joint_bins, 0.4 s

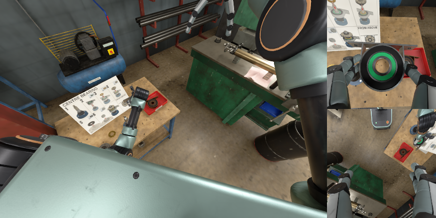R joints 113 -19 4 8 -115 -69, 620 -26 675, 0 0 -100, 0 100 0, 126, tips 0 -75 146, 12 74 147, -12 74 147. L joints 8 -2 99 -29 -83 137, 546 333 222, 38 45 -81, 77 -64 0, 92, tips 0 56 146, 12 -52 147, -12 -53 147. Torso joints 929. Base. Camera 121 21 857, 53 13 -84, 24 -97 0

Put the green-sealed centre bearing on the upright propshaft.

122 128 138 126 123 128 255 128 128 128 128 128 128 128 128 128 129 128 126 128 128 128 156 128 128 128 128 128 128 128 128 128 128 59 145 136
